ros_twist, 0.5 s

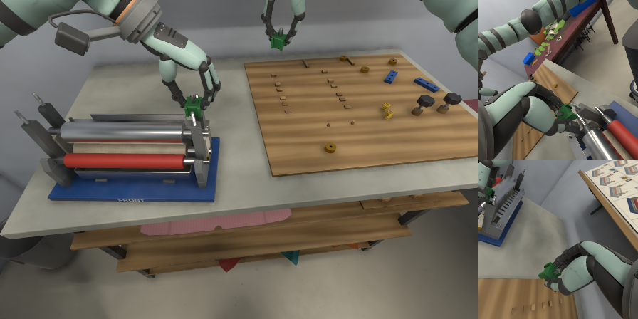R 696 -80 212, 0 0 -100, 50 86 0, 20, tips 13 22 104, 17 54 105, 4 55 104. L 532 74 177, 0 0 -100, 1 100 0, 20, tips 12 -22 104, 17 -54 105, 4 -54 105. Base. Head 0 34. Camera 235 0 400, 62 0 -78, 0 -100 0

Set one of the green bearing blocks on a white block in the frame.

right_twist: {linear: {x: 0.000, y: 0.000, z: 0.000}, angular: {x: 0.00, y: 0.00, z: 0.00}}
right_gripper: {position: 0.005}
right_thumb: {thumb_x: 0.000, thumb_y: 0.000, thumb_z: 0.000}
right_index: {index_x: 0.000, index_y: 0.000, index_z: 0.000}
right_middle: {middle_x: 0.000, middle_y: 0.000, middle_z: 0.000}
left_twist: {linear: {x: -0.004, y: -0.002, z: -0.039}, angular: {x: 0.00, y: 0.00, z: 0.00}}
left_gripper: {position: 0.005}
left_thumb: {thumb_x: 0.003, thumb_y: 0.000, thumb_z: 0.000}
left_index: {index_x: 0.000, index_y: 0.000, index_z: 0.000}
left_middle: {middle_x: 0.000, middle_y: 0.000, middle_z: 0.000}
cmd_vel: {linear: {x: 0.000, y: 0.000}, angular: {z: 0.000}}
head: {pan: 0.00, tilt: 0.00}
